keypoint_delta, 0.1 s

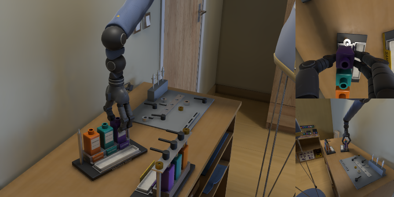R -117 718 1258, 0 100 -1, 69 -1 -72, 41, tips 0 -32 176, 15 32 177, -15 32 177. Base. Camera 841, 0 43 90, 100 -1 0

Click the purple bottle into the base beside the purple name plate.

R501513501510500489489500511t500533487i500475492m500474492 B500500500
